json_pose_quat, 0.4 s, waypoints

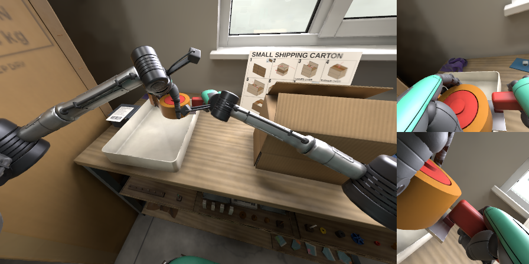R 649 115 109, 41 17 -90, 83 33 44, 0, tips 24 65 107, 21 68 126, 5 30 80, -8 26 74, -17 26 81. L 582 208 176, 28 -14 -95, -78 -61 -15, 96, tips -2 18 117, 23 -106 121, 4 -105 123, -13 -101 119, -30 -90 109. Base. Head 14 30. Camera 190 22 426, 70 20 -68, 23 -97 -5
{"right": {"position": [0.649, 0.115, 0.109], "rotation": [0.126, 0.546, 0.806, 0.190], "gripper": 0.000, "thumb": [0.024, 0.065, 0.107], "index": [0.021, 0.068, 0.126], "middle": [0.005, 0.030, 0.080], "ring": [-0.008, 0.026, 0.074], "little": [-0.017, 0.026, 0.081]}, "left": {"position": [0.582, 0.208, 0.176], "rotation": [0.003, -0.882, 0.444, -0.159], "gripper": 0.096, "thumb": [-0.002, 0.018, 0.117], "index": [0.023, -0.106, 0.121], "middle": [0.004, -0.105, 0.123], "ring": [-0.013, -0.101, 0.119], "little": [-0.030, -0.090, 0.109]}, "base": [0.000, 0.000, 0.000], "head": [0.238, 0.527]}

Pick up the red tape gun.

{"right": {"position": [0.649, 0.115, 0.110], "rotation": [0.127, 0.550, 0.803, 0.189], "thumb": [0.025, 0.078, 0.096], "index": [0.021, 0.058, 0.123], "middle": [0.005, 0.030, 0.077], "ring": [-0.008, 0.026, 0.073], "little": [-0.013, 0.024, 0.077]}, "left": {"position": [0.581, 0.207, 0.178], "rotation": [0.001, -0.883, 0.442, -0.160], "thumb": [-0.002, 0.022, 0.115], "index": [0.023, -0.109, 0.119], "middle": [0.004, -0.107, 0.123], "ring": [-0.013, -0.103, 0.119], "little": [-0.031, -0.094, 0.107]}, "head": [0.237, 0.525]}
